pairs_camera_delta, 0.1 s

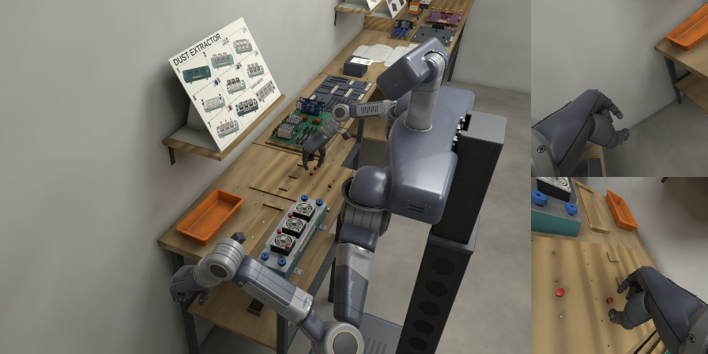R 186 -43 1777, 1 81 59, -95 19 -25, 20, tips 15 22 124, 15 72 126, 6 43 74, -10 40 66, -21 39 59. L -176 303 1124, 1 81 59, 89 26 -37, 11, tips 15 -29 125, 15 -65 126, 7 -44 74, -10 -40 66, -21 -39 60. Base. Camera 1064, -1 -80 -59

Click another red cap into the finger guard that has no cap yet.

R: position x=-1 y=+1 z=+0 rotation rx=+0.4 ry=+0.2 rz=+0.1 grip=-1 thumb thumb_x=+0 thumb_y=+2 thumb_z=+0 index index_x=+0 index_y=-2 index_z=+0 middle middle_x=+0 middle_y=+0 middle_z=+0 ring ring_x=+0 ring_y=+0 ring_z=+0 little little_x=-1 little_y=+0 little_z=-1 | L: position x=+0 y=+0 z=+0 grip=-1 thumb thumb_x=+1 thumb_y=+0 thumb_z=+0 index index_x=+0 index_y=+0 index_z=+0 middle middle_x=+0 middle_y=+0 middle_z=+0 ring ring_x=+0 ring_y=+0 ring_z=+0 little little_x=+1 little_y=+0 little_z=+0 | base forward=+0 left=+0 turn_left=+0.0
